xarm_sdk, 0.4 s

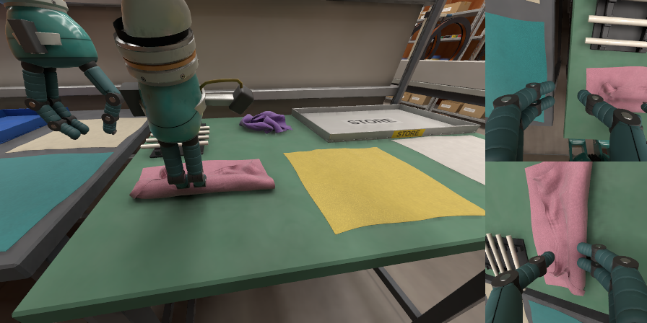R 440 29 53, 37 0 -93, -93 1 -37, 30, tips 0 -24 146, 12 23 147, -12 23 146. L 507 192 101, -2 -1 -100, 1 -100 1, 30, tips 0 24 146, 12 -23 147, -12 -23 146. Base. Head -9 31. Camera 197 -13 200, 84 -13 -52, -15 -99 0
right.set_servo_cartesian([439.6, 29.0, 52.8, -158.3, 0.0, -90.7])
right.set_gripper_position(203)
right.move_thumb(0.0, -24.4, 145.6)
right.move_index(11.5, 22.8, 146.7)
right.move_middle(-11.5, 22.7, 146.3)
left.set_servo_cartesian([507.1, 192.4, 100.9, 179.5, 1.2, 0.4])
left.set_gripper_position(205)
left.move_thumb(0.0, 24.4, 145.6)
left.move_index(11.5, -23.1, 146.6)
left.move_middle(-11.5, -23.2, 146.5)
base.move(0.0, 0.0, 0.0)
head.move(-8.5, 31.4)

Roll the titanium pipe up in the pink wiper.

right.set_servo_cartesian([440.6, 28.8, 49.1, -158.4, 0.0, -90.8])
right.move_thumb(0.0, -23.8, 145.3)
right.move_index(11.5, 22.5, 146.5)
right.move_middle(-11.5, 22.8, 146.2)
left.set_servo_cartesian([507.0, 192.2, 100.8, 179.5, 1.2, 0.4])
left.set_gripper_position(206)
left.move_thumb(0.0, 24.2, 145.3)
left.move_index(11.5, -23.3, 146.9)
left.move_middle(-11.5, -23.3, 146.4)
base.move(-0.1, -0.1, 0.0)
